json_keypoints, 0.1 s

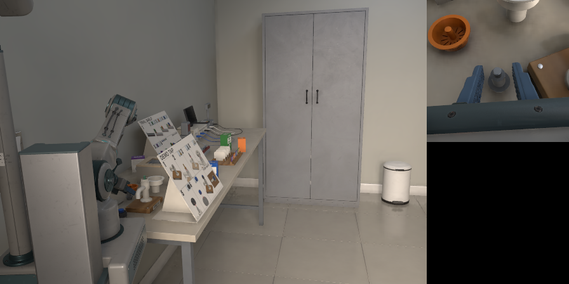R 715 41 37, 65 -42 -64, -54 -84 0, 38. Base. Camera -1037 -361 654, 97 1 -22, 0 -100 -4
{"arm": {"points": [637.1, 90.4, 113.7, 730.2, 65.0, 36.7, 699.1, 16.1, 37.0]}, "base": [0.0, 0.0, 0.000]}

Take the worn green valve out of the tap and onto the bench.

{"arm": {"points": [633.0, 91.8, 136.6, 726.1, 66.5, 59.6, 695.0, 17.6, 59.8]}}
